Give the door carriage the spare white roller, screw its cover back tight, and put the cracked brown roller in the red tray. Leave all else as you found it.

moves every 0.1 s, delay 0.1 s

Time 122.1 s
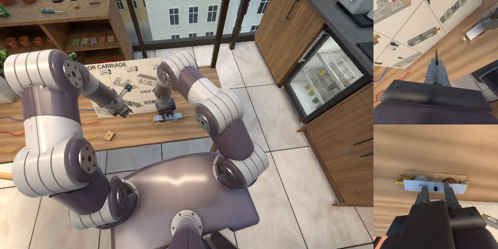C564 R474699357500600500408500461040e496582329 L425671349492594533574528439004e437556297

R501499499500551501500
R501499499500551500500
R500499500500551500500
R500499500500551500500
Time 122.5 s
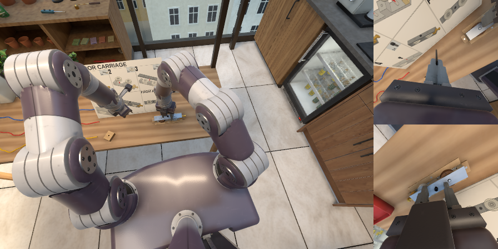C564 R474699357500600500407500538040e496582328 L425671349492594533574528439004e437556297

R501499499500551500500
R501499499500551500500
R501499499500552501500
R501502499500540501500
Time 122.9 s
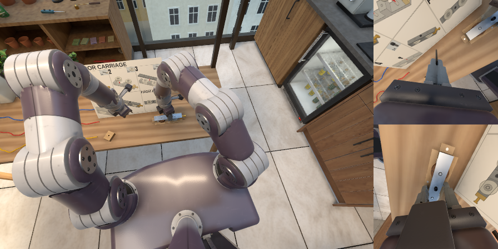C564 R474699357500600500457500590040e496582328 L425671349492594533574528439004e437556297

R501506499499521500500
R501506499
R501503499500500500500
hold
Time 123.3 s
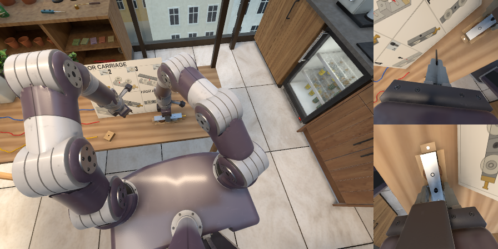C564 R474701357500600499485501599040e496584329 L425671349492594533574528439004e437556297

hold
hold
R500499499500500500460
hold
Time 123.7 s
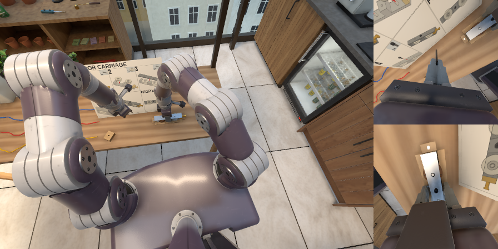C564 R474701357500600500484500599040e496584329 L425671349492594533574528439004e437556297

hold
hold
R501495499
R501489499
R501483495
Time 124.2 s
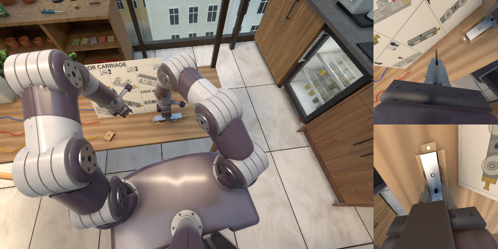C564 R474700357500600500484500599030e496582328 L425671349492594533574528439004e437556297

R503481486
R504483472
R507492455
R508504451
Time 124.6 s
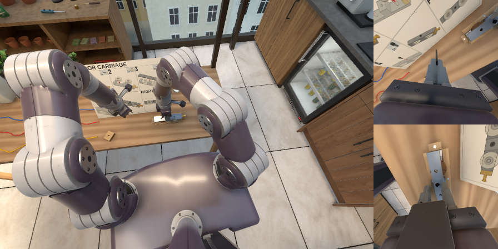C564 R475694351500600500484500599030e497576325 L425671349492594533574528439004e437556297

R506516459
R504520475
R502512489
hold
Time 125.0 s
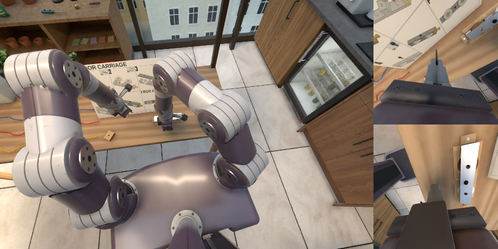C564 R477699336501600500484500599000e494576320 L425671349492594533574528439004e437556298

R501499499
R501499499500500500540
R499498503504501504540
R497495510509502509540
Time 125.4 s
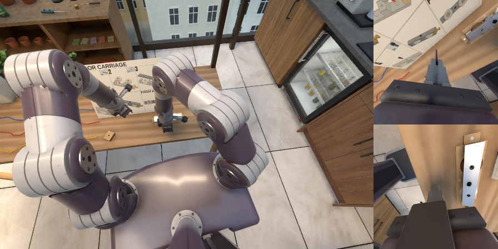C564 R477700335501600500484500599003e493576319 L425671349492594533574528439004e437556297

R495492518515502513510
R494489524520503515500
R496488525520502510500
R499490522515500500500
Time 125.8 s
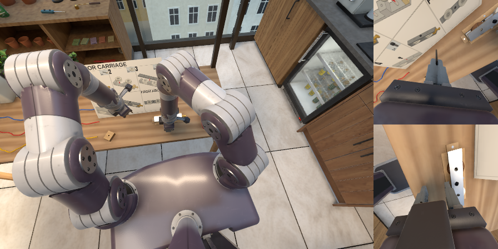C564 R475697342484597519489479597044e496574319 L425671349492594533574528439004e437556298

R500492518510499493500
R500493515507499491500
R500494512505500492500
R501496509503501494500
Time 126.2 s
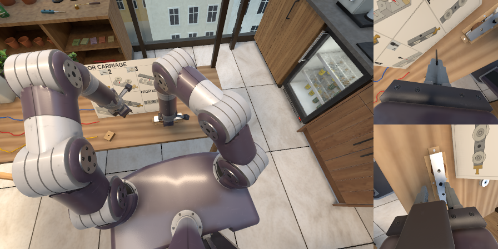C564 R475694350488593534487464592044e493572319 L425671349492594533574528439004e437556298

R501497505502501496500
hold
hold
hold
